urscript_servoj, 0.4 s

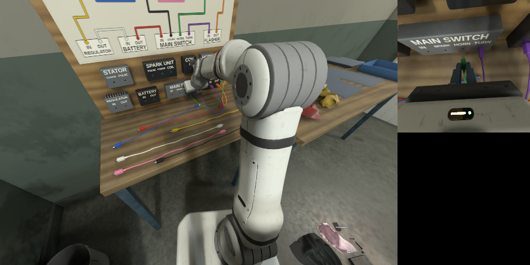R joints -10 14 98 17 31 -26, 672 139 895, 58 25 -77, 40 -92 0, 11. Torso joints 221. Base. Camera 5 144 1255, 71 -5 -70, -7 -100 0
servoj([-0.1691, 0.2400, 1.7100, 0.2969, 0.5405, -0.4454])
rq_move(230)
set_torso([0.221])
set_base([0.000, 0.000, 0.0000])

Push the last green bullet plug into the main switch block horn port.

servoj([-0.1729, 0.2718, 1.6612, 0.2848, 0.5556, -0.4297])
rq_move(255)
set_base([0.000, 0.000, 0.0002])
